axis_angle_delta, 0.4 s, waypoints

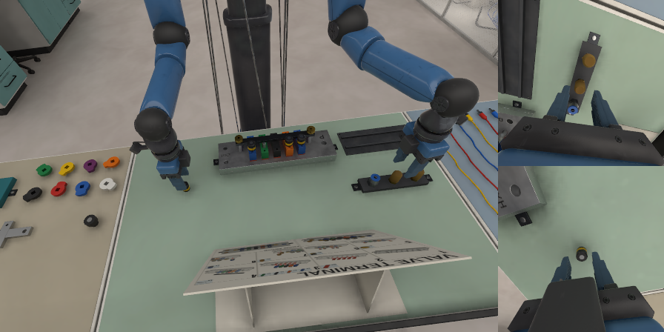R 454 -215 52, 0 0 -100, 100 0 0, 42. L 471 407 88, 0 0 -100, 98 19 0, 42. Base. Camera 870 23 659, -60 -5 -80, 1 100 -7

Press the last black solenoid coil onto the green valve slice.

right position: 0.1 0.0 -2.7
left position: 0.0 0.0 0.1
